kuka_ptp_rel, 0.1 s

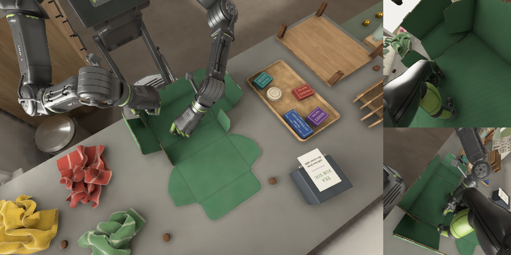R joints 50 27 -38 102 73 -101 -32, 441 -107 171, -2 -18 -98, 5 98 -18, 22, tips 15 21 124, 15 73 125, 7 44 74, -10 40 66, -22 39 59. L joints 51 16 -63 69 78 -62 -51, 492 -10 -1, 1 0 -100, -3 100 0, 29, tips 15 -16 107, 16 -78 107, 6 -43 74, -10 -40 66, -21 -39 60. Torso joints 409. Base. Camera 795 -122 741, -36 16 -92, 53 84 -6

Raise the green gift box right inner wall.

R: GRIP(22.2)
L: GRIP(33.3)
